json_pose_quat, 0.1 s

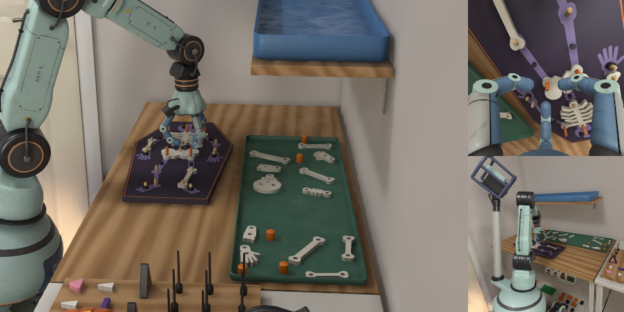R 359 181 58, 3 -2 -100, -55 83 -3, 43, tips 0 -29 133, 25 14 133, -26 15 133. Base. Camera 565 -1535 745, -5 92 -38, 100 5 1
{"arm": {"position": [0.359, 0.181, 0.058], "rotation": [0.009, -0.289, 0.957, -0.015], "gripper": 0.043, "thumb": [0.000, -0.029, 0.133], "index": [0.025, 0.014, 0.133], "middle": [-0.026, 0.015, 0.133]}, "base": [0.000, 0.000, 0.000]}

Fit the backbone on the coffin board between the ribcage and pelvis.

{"arm": {"position": [0.406, 0.159, 0.050], "rotation": [0.008, -0.231, 0.973, -0.015], "gripper": 0.041, "thumb": [0.000, -0.032, 0.134], "index": [0.024, 0.013, 0.131], "middle": [-0.025, 0.015, 0.133]}}
